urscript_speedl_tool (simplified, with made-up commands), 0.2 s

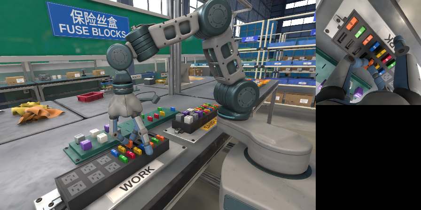R -108 251 451, 0 100 0, -68 0 -73, 5, tips 0 -13 155, 98 0 156, 0 12 154, -97 0 156. Base. Camera 326, -1 29 96, 100 4 0

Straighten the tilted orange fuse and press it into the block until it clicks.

speedl(in_tool([-0.003, 0.013, 0.001, 0.00, 0.00, 0.00]), a=5)
rq_move(254)
set_thumb([0.000, -0.009, 0.004])
set_index([0.000, 0.000, 0.000])
set_middle([0.000, 0.020, 0.013])
set_ring([0.000, 0.000, 0.000])
set_base([0.000, 0.000, 0.00])
